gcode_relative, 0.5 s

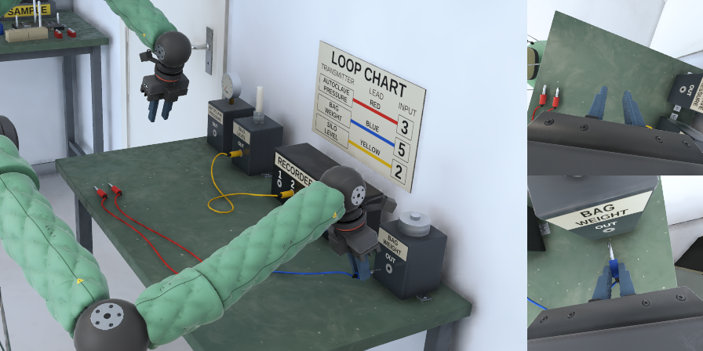R 632 -781 880, 33 -5 -94, -15 -99 0, 14. L 619 -40 973, 1 34 -94, 100 -4 0, 28. Camera -407 -1695 1704, 59 70 -42, 78 -62 6

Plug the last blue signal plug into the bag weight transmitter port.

T1 G91 G1 X6.6 Y-1.4 Z-1.6 A0.1 B0.1 C-0.6 S0.2
T2 G91 G1 X-0.7 Y0.1 Z0.4
